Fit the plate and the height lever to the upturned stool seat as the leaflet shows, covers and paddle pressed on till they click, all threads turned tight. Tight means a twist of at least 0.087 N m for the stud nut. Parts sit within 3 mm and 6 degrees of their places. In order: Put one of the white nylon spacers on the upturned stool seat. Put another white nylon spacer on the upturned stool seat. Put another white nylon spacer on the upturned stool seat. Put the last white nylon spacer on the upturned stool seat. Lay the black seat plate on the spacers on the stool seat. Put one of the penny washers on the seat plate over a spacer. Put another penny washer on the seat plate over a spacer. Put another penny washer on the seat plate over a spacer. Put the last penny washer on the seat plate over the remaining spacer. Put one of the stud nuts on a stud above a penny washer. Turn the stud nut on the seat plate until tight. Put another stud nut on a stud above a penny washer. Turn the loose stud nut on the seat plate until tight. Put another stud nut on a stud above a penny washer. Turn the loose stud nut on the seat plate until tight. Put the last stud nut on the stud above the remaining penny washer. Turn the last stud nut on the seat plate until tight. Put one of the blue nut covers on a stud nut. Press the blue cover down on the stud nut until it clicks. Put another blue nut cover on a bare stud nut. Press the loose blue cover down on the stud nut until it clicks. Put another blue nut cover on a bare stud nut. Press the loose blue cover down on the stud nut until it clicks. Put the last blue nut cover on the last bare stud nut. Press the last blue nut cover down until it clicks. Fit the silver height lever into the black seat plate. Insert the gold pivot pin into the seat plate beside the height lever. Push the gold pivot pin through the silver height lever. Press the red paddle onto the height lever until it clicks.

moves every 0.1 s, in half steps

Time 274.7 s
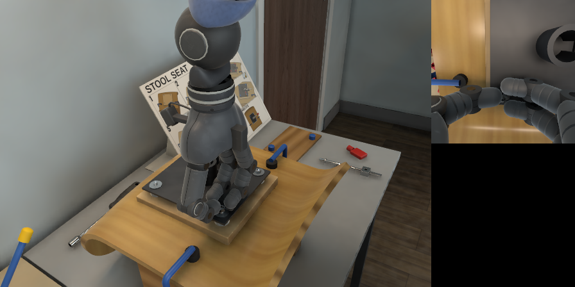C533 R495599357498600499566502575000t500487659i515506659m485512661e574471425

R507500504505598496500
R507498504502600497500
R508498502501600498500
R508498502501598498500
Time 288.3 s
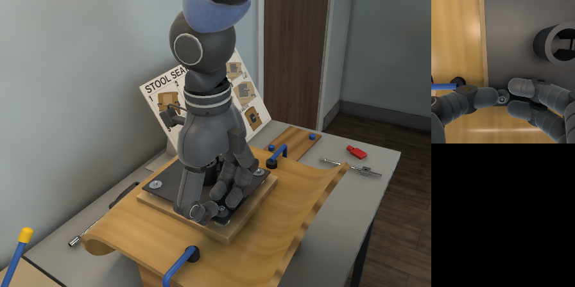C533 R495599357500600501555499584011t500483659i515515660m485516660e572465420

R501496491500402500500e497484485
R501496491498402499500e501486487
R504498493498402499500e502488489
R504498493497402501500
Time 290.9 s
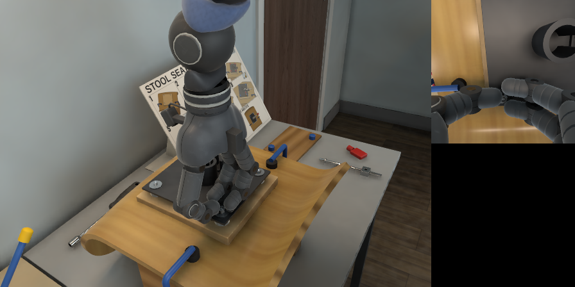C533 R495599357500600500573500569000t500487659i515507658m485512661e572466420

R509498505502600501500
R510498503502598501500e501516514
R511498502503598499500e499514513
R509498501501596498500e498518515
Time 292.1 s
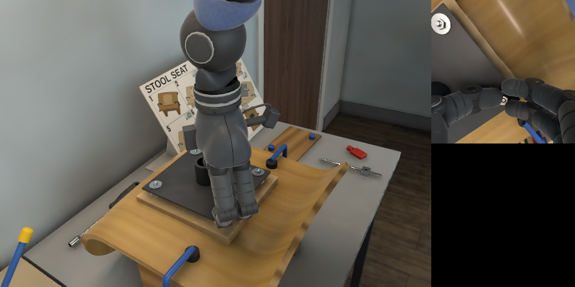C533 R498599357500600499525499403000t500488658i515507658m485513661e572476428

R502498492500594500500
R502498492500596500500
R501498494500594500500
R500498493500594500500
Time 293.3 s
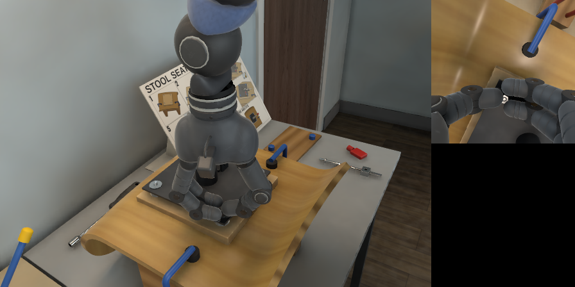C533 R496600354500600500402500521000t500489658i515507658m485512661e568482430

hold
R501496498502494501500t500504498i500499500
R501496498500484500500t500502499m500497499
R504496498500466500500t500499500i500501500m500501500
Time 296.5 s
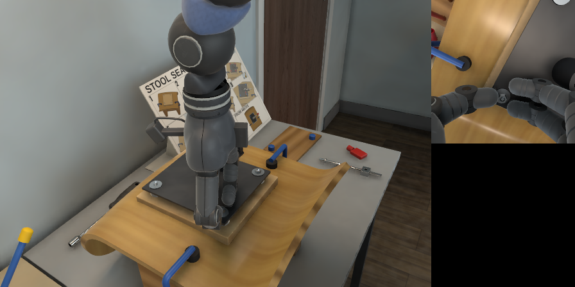C533 R495600356500600501508499600011t500482658i515516660m485516660e571462416

R504498493498406499500
R505496496499436502500
R502496497499474502500
R504496498500494500500
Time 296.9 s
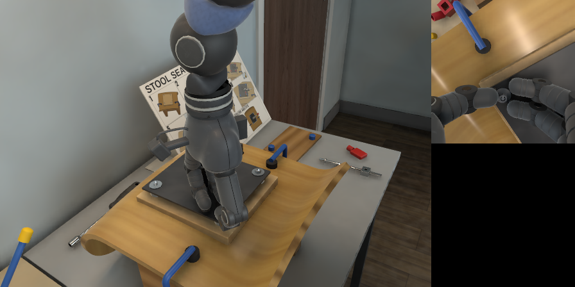C533 R495600355499600500462500592011t500482658i515516660m485516660e572460415

hold
R501498498t500502500i500498500m500498500
Rt500505500i500495500m500495500
Ri500495500
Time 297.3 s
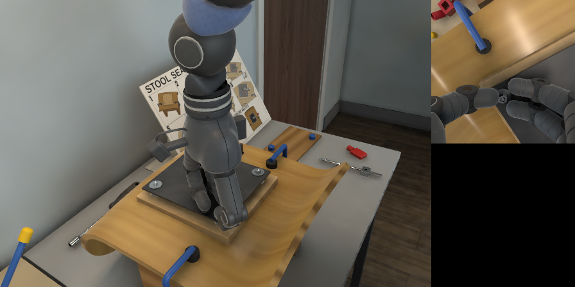C533 R495600355500600500462500592007t500484658i515514660m485514660e571460415

Rt500504500i500495500m500495500
Rt500500501i500495500m500495500
Rt500499500i500500499m500499500
Rt500501498i500500499m500498498
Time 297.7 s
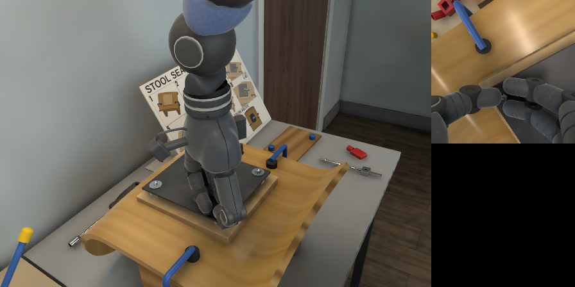C533 R495600355500600500462500592001t500486659i515509660m485511661e571460415

Rt500502498i500500499
R504496498500502500500i500499500m500498498
R503496499500522500500
R502496501500548500500t500502500
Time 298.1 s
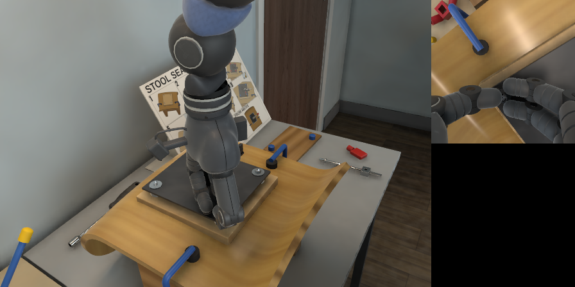C533 R495600355500600500473500596001t500487658i515509659m485511660e571461415

R501496503502574501500i500499500
R501496505502590501500t500502499m500497498
R503496506502596501500t500503498i500498499m500496498e500516516
R503496506502598501500
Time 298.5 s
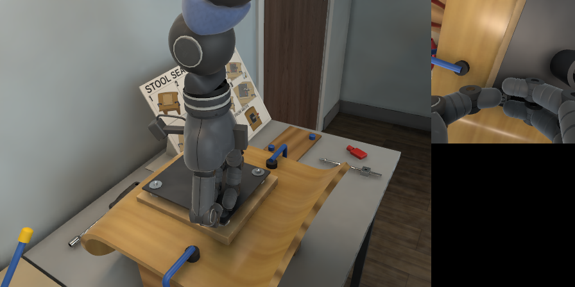C533 R495600356500600500529500596000t500487658i515508659m485511660e571463418

R504496505502600501500t500505498i500498499m500496498
R506496506500600500500m500495497
R507496504500598500500
R509496505502600501500t500505497i500499499
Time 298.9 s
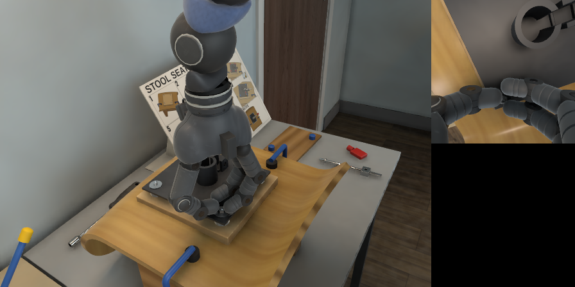C533 R495600357500600500590500543000t500487658i515506658m485511661e572468422

R510496503502598501500
R510496503503598499500
R511496502501596498500
R510496499500594500500
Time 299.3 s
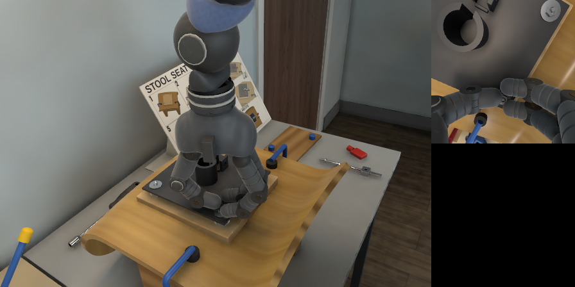C533 R497600357501600500596499472000t500487658i515506658m485511661e572471425

R510496499502594501500e502516513
R510496499502594501500e499512509
R509496496500594500500
R509496496500594500500
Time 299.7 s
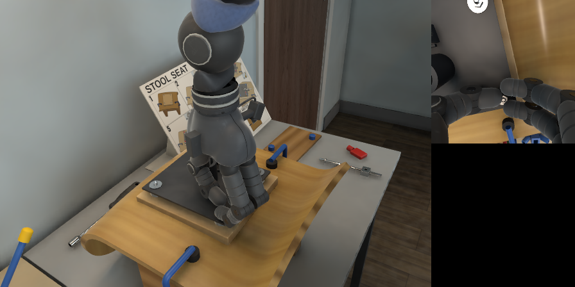C533 R497600357500600500562500422000t500488658i515506658m485511661e572474427

R507496495500596500500
R507496492500594500500
R507496492500594500500
R505496491500594500500
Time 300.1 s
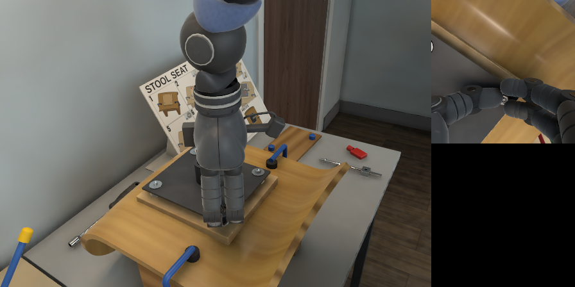C533 R498600356500600499487499401000t500488658i515506658m485512661e572477429

R502496492500594500500
R502496492500594500500
R501496491502596501500
R500496493502594501500
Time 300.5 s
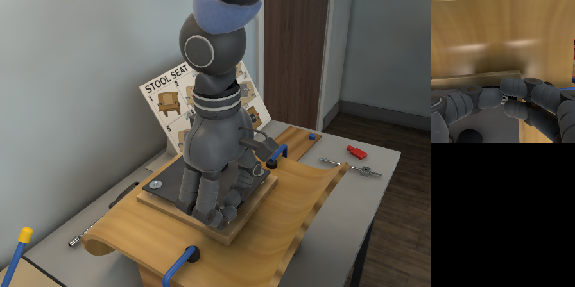C533 R498600355500600500426500433000t500488658i515506658m485512661e570479430

R499496495500594500500
R496496495500594500500
R496496495502596501500
R495496497502594501500
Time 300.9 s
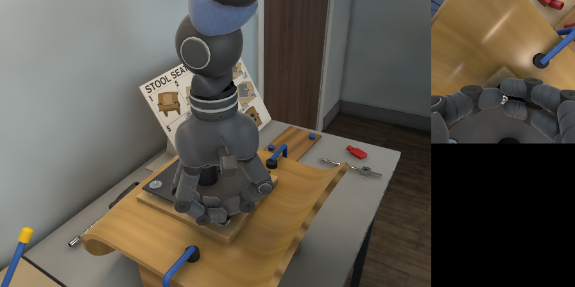C533 R497600354500600500400500497000t500488658i515506658m485511661e568481430

R497496498499578502500
R498496499499540502500
hold
hold
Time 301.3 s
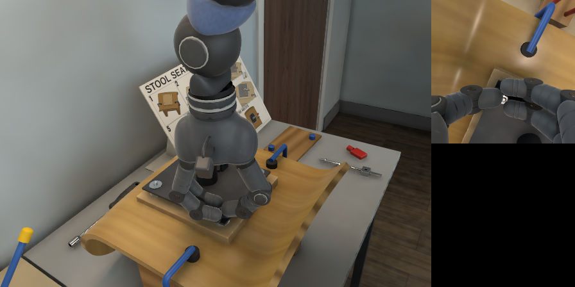C533 R496600354500600499403500524000t500488658i515506658m485511661e568483431

R501496498502494501500t500504498i500499500m500495497
R501496498500484500500t500501499m500498499
R504494498500466500500t500499500i500501500m500501500
R505494499500446500500t500498500i500503500m500502500
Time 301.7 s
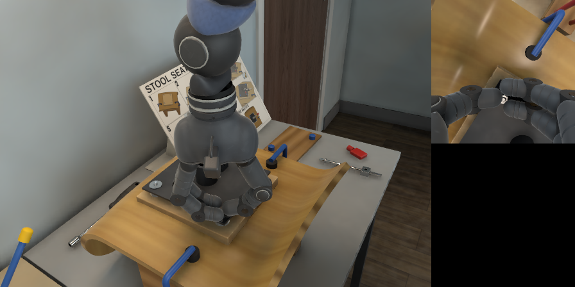C533 R496600354500600500400500506000t500487658i515506658m485512661e568482430

R507496500500424500500t500496500i500505500m500504500
R508496498500408500500t500495500i500505500m500505499
R509496501500404500500t500497500i500506501
R508498502500404500500i500505502m500502500
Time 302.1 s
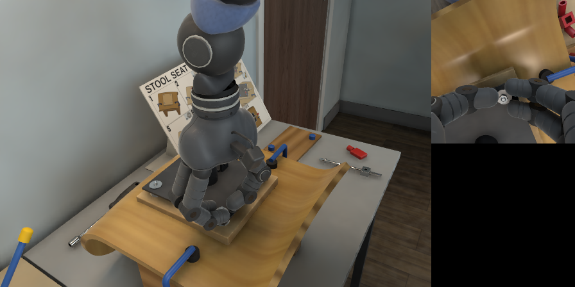C533 R497600354500600500413500451008t500483658i515511658m485516660e569480430

R507498504498406499500i500504502
R507496504498406499500e510494499
R505496503500406500500i500502501m500499500e509490496
R505496503500406500500
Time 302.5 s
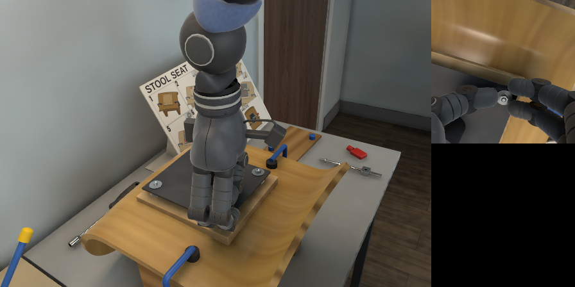C533 R498600355500600499474500403011t500483658i515515660m485516661e571478429

R502498504500406500500
R501498505500406500500
R501498505500408500500
R501496503500406500500
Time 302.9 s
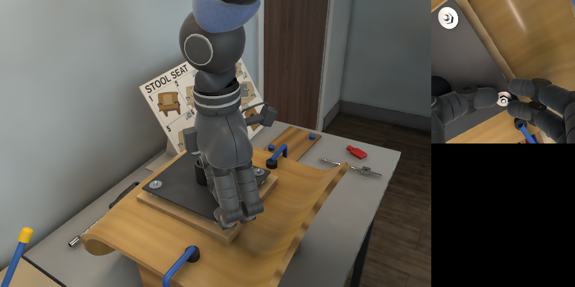C533 R498600357501600500542500409010t500483658i515516660m485516660e572476428

R499496502500406500500
R498496503498406499500
R496496502498408499500e501488494
R497496501499408502500
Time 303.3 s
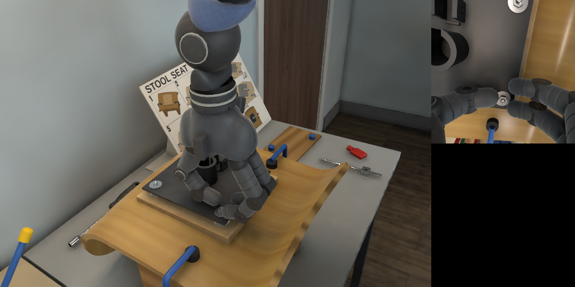C533 R497600358501600500587499451010t500483658i515516660m485516660e572472425

R497496498499406502500
R497498498500402500500
R497498498500402500500
R497498498500402500500
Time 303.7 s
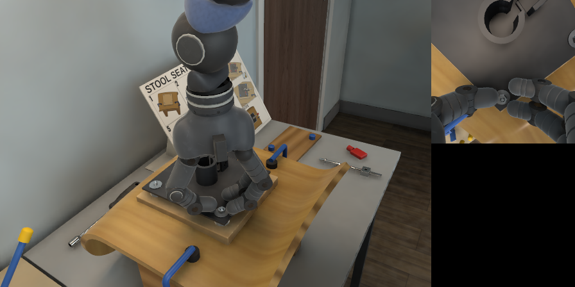C533 R496600358501600501596499529010t500483658i515516660m485516660e572469423

R498496496500402500500
R499496495498402499500
R500496493497402501500e501486487
R500496493499402502500
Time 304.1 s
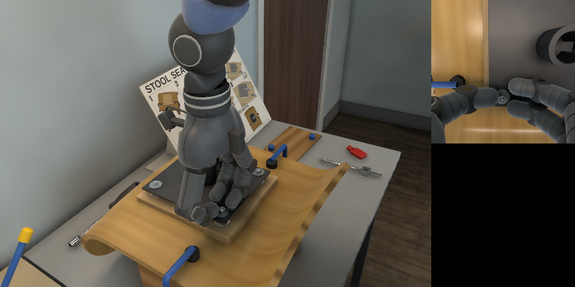C533 R495600357500600501551499586010t500483658i515516660m485516660e571465419

R501496491499402502500
R502498492498404499500
R501498494498404499500
R503496495500404500500
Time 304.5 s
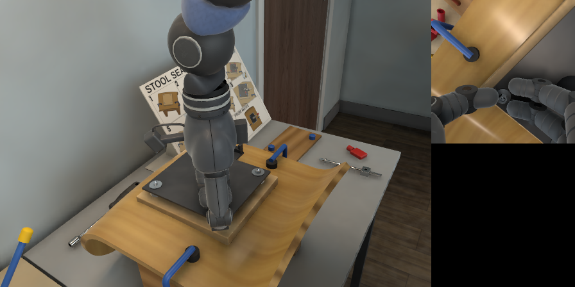C533 R495600356500600500491500600010t500483658i515516660m485516660e571461416

R506496494500434500500
R503496495500474500500
hold
hold
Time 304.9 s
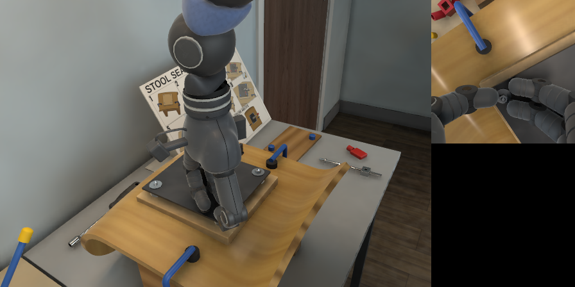C533 R495600355500600501462499592010t500483658i515516660m485516660e571460414

Rt500502500i500498500m500497499
Rt500505500i500495500m500495499
Rm500495500
Rt500504500i500495500m500495500
